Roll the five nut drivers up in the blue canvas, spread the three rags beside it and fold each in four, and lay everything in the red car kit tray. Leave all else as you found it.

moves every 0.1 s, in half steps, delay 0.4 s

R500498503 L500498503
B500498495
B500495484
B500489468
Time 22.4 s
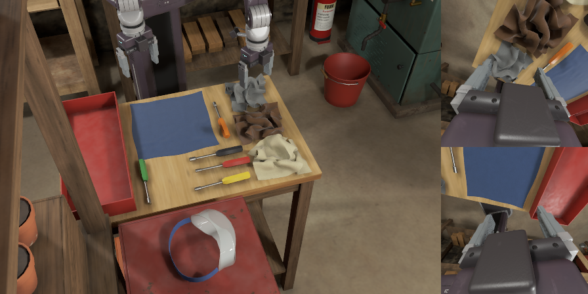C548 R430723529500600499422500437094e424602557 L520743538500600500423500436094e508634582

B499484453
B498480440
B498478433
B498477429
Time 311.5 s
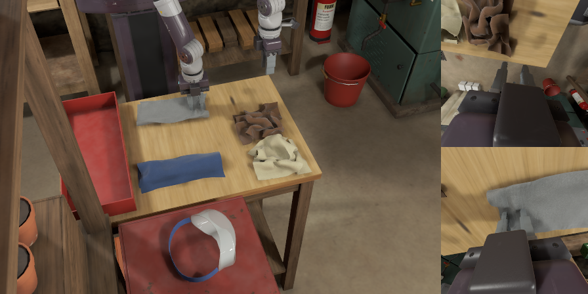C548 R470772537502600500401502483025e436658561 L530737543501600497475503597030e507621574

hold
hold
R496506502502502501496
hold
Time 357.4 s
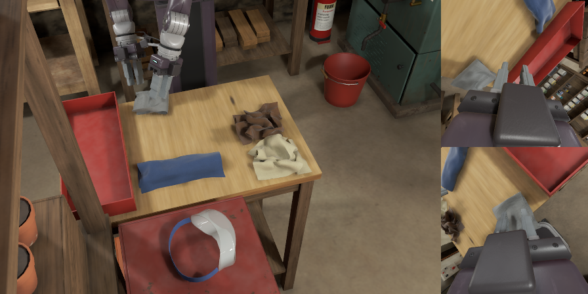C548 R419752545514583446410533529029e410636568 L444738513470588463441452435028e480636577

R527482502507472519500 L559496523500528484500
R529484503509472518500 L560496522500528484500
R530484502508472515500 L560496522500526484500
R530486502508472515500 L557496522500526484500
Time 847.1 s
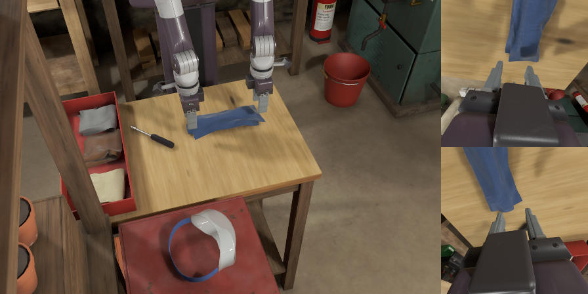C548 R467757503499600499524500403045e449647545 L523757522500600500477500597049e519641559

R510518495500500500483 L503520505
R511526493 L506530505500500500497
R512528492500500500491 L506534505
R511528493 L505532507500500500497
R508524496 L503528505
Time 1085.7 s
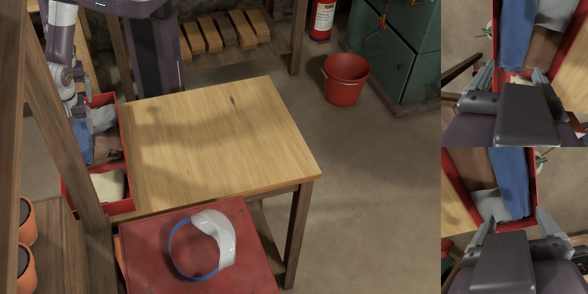C548 R374744517497599488402495479088e366635569 L384745482493599507597505522083e404636522

L500498503500500500503
L501500498
L502500494499500502500
L504500493
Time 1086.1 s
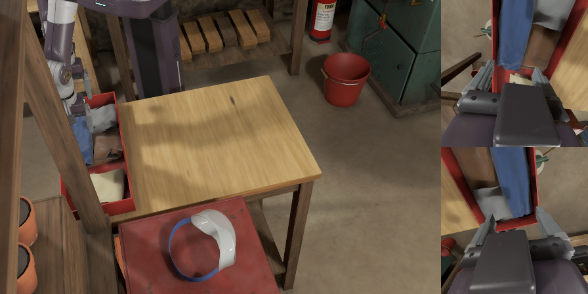C548 R374743517498599488402496479088e366634569 L384743482494600508597504522083e404635522

L504500493
L504502493
L504502493499500502500
L504502493499500502503
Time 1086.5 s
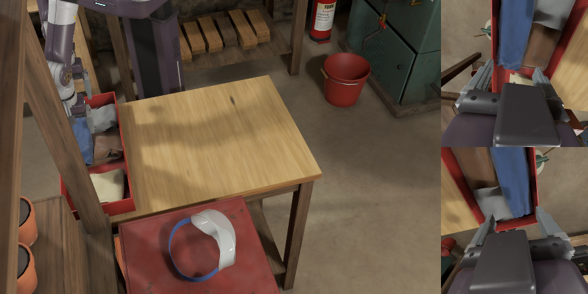C548 R374743517498599488402496479088e366634569 L385743481493599508597505522086e404636522

L505500491
L505500491497500500500
L505502494
L504502495
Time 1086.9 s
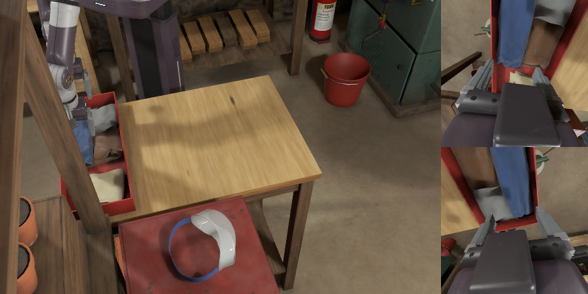C548 R374743517498599488402496479088e366634569 L385744479493599507597505522086e405638521

L502502494499500502500
L504502493
L504502493
L504502493
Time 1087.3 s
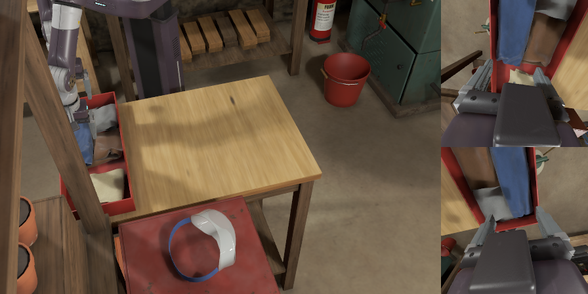C548 R374743517498599488402496479088e366634569 L387745477492600506597506522089e406639520

L504502493499500502500
L504502493
L504502493499500502503
L504502493
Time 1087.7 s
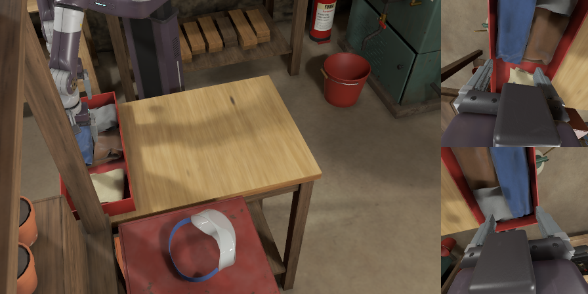C548 R374743517498599488402496479088e366634569 L387746475492599506597507522089e407641519

L502502494
L504504495
L504504493
L504504493499500502500
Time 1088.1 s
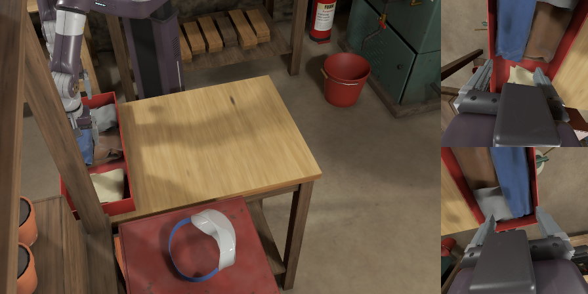C548 R374743517498599488402496479088e366634569 L388747472491599505597508522092e408643518

L504504495
L502502494
L504502493
L502504494499498502500
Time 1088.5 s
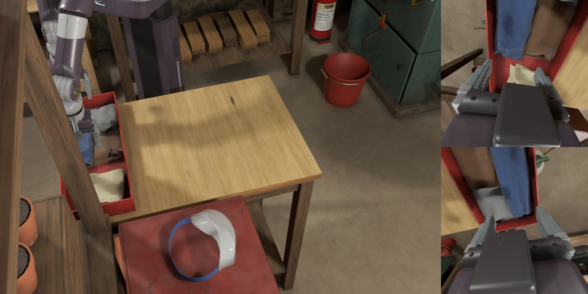C548 R374743517498599488402496479088e366634569 L389748470491599505597508522092e409645517

L501506496
L503506497
L503506497
L503508497
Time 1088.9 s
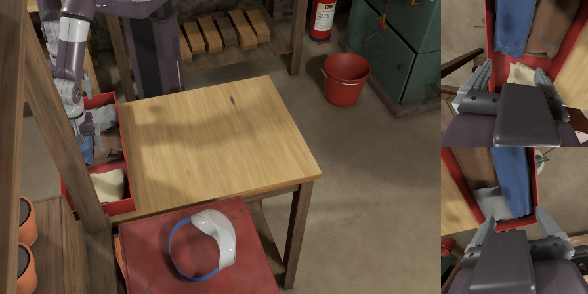C548 R374743517498599488402496479088e366634569 L390749468490599505597509522092e409647517

L501508498
L501506498
L501506496499500502500
L503508497
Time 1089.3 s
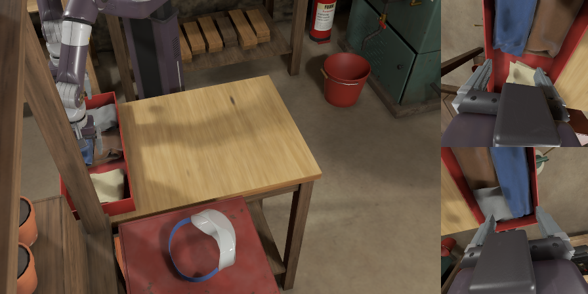C548 R374743517498599488402496479088e366634569 L391751467489599505597510523092e410650516

L501508498
L501506498
L501508498
L501508498
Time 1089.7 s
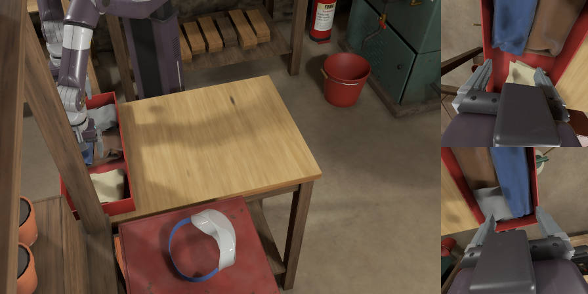C548 R374743517498599488402496479088e366634569 L391753466489599505597510523092e410652515

L503508497
L503508497
L501508498
L500506497499500502500
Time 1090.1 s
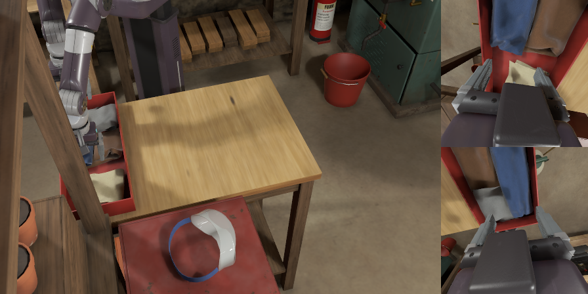C548 R374743517498599488402496479088e366634569 L391756465488599505597510523092e411655515

L500508500
L500508500
L500508500
L500508500
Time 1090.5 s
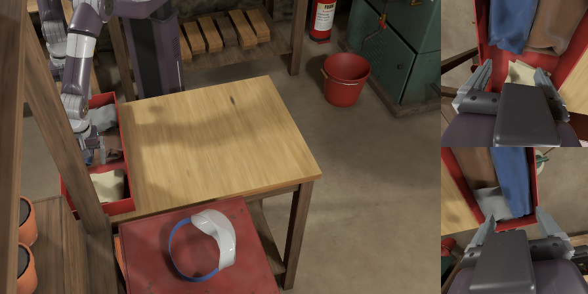C548 R374743517498599488402496479088e366634569 L392758464488599504597510523092e411658514

hold
hold
L500496503
hold
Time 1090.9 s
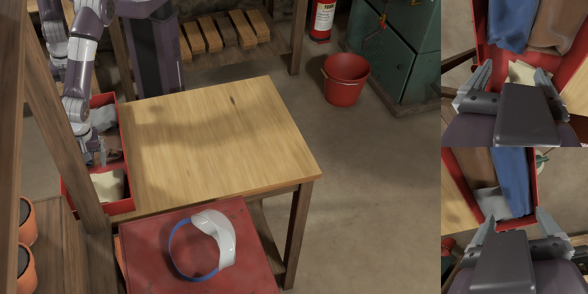C548 R374743517498599488402496479088e366634569 L392760463488599504597511523092e411661514

R499496504 L500492503
R495488506 L500472506497500500500
R491478508 L501450511496500499500
R485470511499500502500 L503434515494500498500
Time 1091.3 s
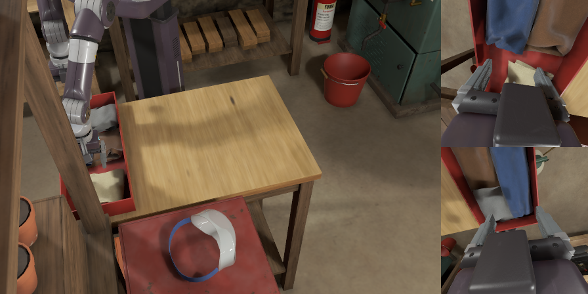C548 R374743517498599488402496479088e366634569 L392761463488599504597511523092e411662514

R481468516 L506428521491500498500
R483466517499502502500 L512430526491498498500
R485466518497504503500 L518436534493494499500
R485466521497506503500 L529438540493490502500
